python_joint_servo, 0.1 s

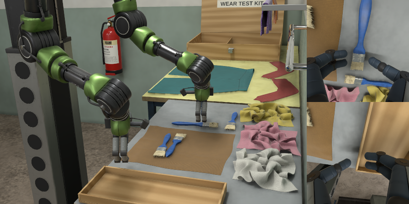R joints 22 -16 94 32 -102 53, 303 -249 862, 0 0 -100, 27 -96 0, 28, tips 0 -23 129, 12 22 131, -12 22 131. L joints -17 8 63 -36 -90 -60, 455 176 831, 0 1 -100, -13 99 1, 44, tips 0 31 129, 12 -29 130, -12 -30 131. Torso joints 824. Base. Camera 749 -1179 1405, -32 88 -34, 94 33 -5
right.servo_j([0.383, -0.280, 1.636, 0.553, -1.787, 0.917])
right.gripper.move(0.028)
right.move_thumb(0.000, -0.023, 0.129)
right.move_index(0.012, 0.022, 0.131)
right.move_middle(-0.012, 0.022, 0.131)
left.servo_j([-0.296, 0.139, 1.102, -0.637, -1.578, -1.042])
left.gripper.move(0.044)
left.move_thumb(0.000, 0.031, 0.129)
left.move_index(0.012, -0.029, 0.130)
left.move_middle(-0.012, -0.030, 0.131)
torso.move(0.824)
base.move(0.000, 0.000, 0.000)

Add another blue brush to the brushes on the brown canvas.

left.servo_j([-0.293, 0.137, 1.100, -0.653, -1.559, -1.061])
